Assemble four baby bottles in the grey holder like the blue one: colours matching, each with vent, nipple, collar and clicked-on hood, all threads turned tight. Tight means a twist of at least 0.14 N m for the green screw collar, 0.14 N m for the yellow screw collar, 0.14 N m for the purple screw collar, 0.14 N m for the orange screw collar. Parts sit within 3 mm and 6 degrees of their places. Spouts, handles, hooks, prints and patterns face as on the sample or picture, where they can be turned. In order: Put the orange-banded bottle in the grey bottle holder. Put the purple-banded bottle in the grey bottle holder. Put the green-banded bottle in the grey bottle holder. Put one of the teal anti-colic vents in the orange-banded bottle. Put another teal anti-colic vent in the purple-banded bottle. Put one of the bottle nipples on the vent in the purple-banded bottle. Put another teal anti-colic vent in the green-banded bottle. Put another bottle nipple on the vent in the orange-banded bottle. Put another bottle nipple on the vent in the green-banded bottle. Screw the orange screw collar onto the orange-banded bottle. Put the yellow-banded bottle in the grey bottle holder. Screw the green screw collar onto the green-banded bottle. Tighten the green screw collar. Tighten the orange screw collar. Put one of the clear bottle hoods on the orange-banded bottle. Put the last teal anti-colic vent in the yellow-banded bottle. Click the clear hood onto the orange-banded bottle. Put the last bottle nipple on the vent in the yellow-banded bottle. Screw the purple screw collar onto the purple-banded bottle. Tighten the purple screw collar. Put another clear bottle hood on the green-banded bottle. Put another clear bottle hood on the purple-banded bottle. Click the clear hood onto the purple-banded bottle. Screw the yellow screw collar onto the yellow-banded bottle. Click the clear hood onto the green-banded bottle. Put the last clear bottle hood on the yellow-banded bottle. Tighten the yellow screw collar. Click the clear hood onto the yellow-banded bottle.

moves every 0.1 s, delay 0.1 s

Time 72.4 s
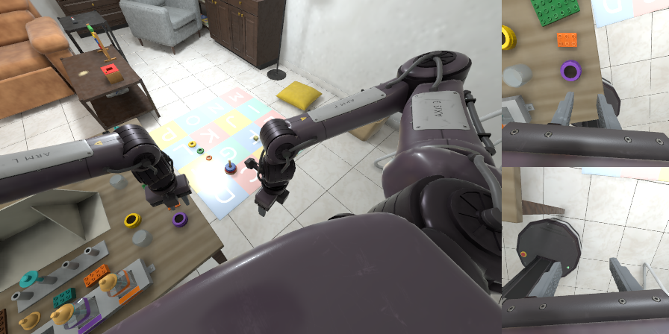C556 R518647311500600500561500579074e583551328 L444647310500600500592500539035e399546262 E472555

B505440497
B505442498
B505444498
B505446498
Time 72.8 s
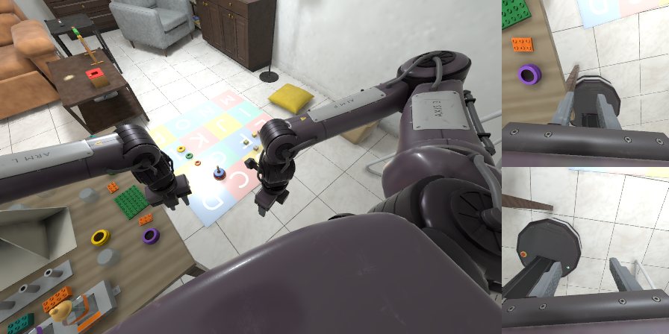C556 R518647311500600500561500579074e583551328 L444647310500600500592500539035e399546262 E472555

B505450498
B504453498
B504457498
B504461498
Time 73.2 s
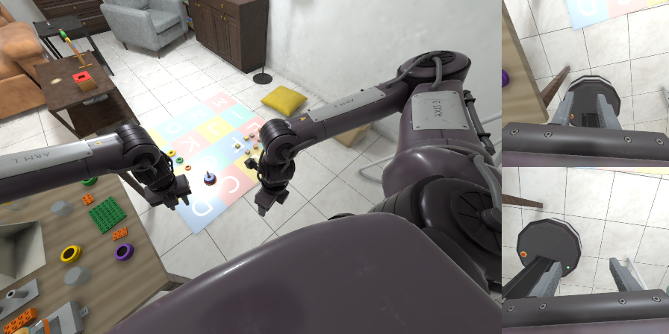C556 R517647311500600500561500579074e583551327 L444647310500600500592500539035e398546261 E472555

B503465499
B502469499
B502474499
B502478499
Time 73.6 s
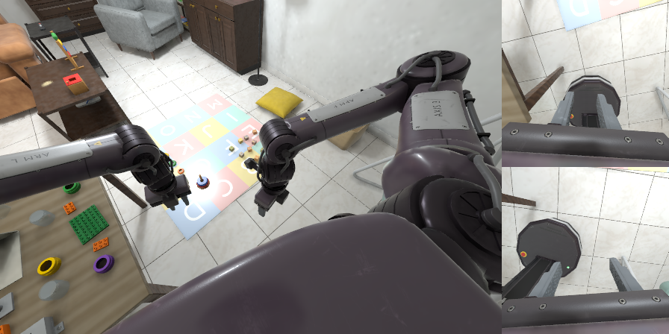C556 R517647311500600500561500579074e583551328 L444647310500600500592500539035e398546261 E472555

B502483499
B501488499
B501494500
hold
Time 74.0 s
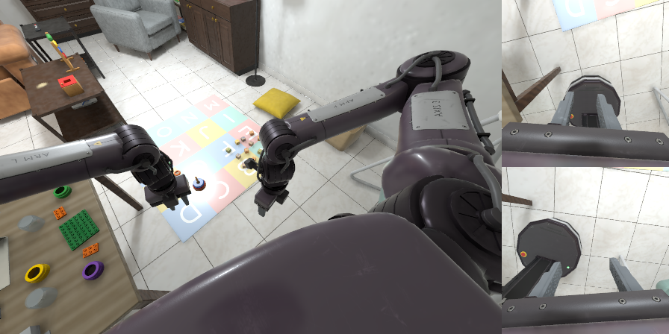C556 R517647311500600500561500579074e582551327 L444647310500600500592500539035e398546261 E472555

hold
hold
hold
hold
